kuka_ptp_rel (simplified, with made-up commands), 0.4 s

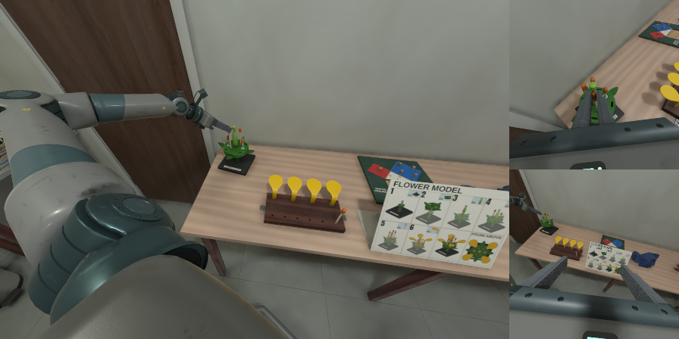R joints 30 100 35 123 -50 84 14, 352 -358 1479, 63 46 -62, 60 -80 2, 128. L joints 37 96 -49 103 -83 28 -6, 595 613 1086, 74 -15 -66, -20 -98 0, 13. Torso joints 785. Base. Head 39 44. Camera 116 53 1514, 56 45 -70, 63 -77 0

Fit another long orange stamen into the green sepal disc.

L: PTP_REL {A1 -0.86, A2 0.24, A3 -1.03, A4 0.73, A5 -2.05, A6 -2.32, A7 1.64}
L: GRIP(0.2)
